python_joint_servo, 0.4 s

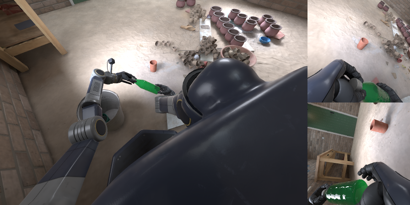R joints 25 31 103 45 32 -108 -18, 406 -395 223, 61 73 31, 79 -51 -35, 83, tips 16 -2 125, 21 96 126, 4 95 125, -12 96 122, -27 97 106. L joints -34 65 11 13 40 -59 11, 523 -279 317, -60 -61 -51, -80 46 38, 17, tips 15 -31 124, 21 -61 125, 3 -65 126, -12 -58 122, -28 -60 110. Torso joints 21. Camera 80 -46 864, 35 -33 -87, -68 -73 0
right.servo_j([0.436, 0.534, 1.803, 0.783, 0.550, -1.888, -0.322])
right.gripper.move(0.083)
right.move_thumb(0.016, -0.002, 0.125)
right.move_index(0.021, 0.096, 0.126)
right.move_middle(0.004, 0.095, 0.125)
right.move_ring(-0.012, 0.096, 0.122)
right.move_little(-0.027, 0.097, 0.106)
left.servo_j([-0.587, 1.140, 0.199, 0.232, 0.692, -1.025, 0.195])
left.gripper.move(0.017)
left.move_thumb(0.015, -0.031, 0.124)
left.move_index(0.021, -0.061, 0.125)
left.move_middle(0.003, -0.065, 0.126)
left.move_ring(-0.012, -0.058, 0.122)
left.move_little(-0.028, -0.060, 0.110)
torso.move(0.021)

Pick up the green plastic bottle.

right.servo_j([0.356, 0.530, 1.872, 0.857, 0.567, -1.894, -0.305])
right.gripper.move(0.055)
right.move_thumb(0.015, 0.012, 0.125)
right.move_index(0.021, 0.081, 0.126)
right.move_middle(0.004, 0.078, 0.125)
right.move_ring(-0.012, 0.079, 0.122)
right.move_little(-0.027, 0.080, 0.109)
left.gripper.move(0.002)
left.move_thumb(0.018, -0.059, 0.113)
left.move_index(0.020, -0.045, 0.119)
left.move_middle(0.004, -0.050, 0.120)
left.move_ring(-0.012, -0.057, 0.122)
left.move_little(-0.028, -0.059, 0.110)
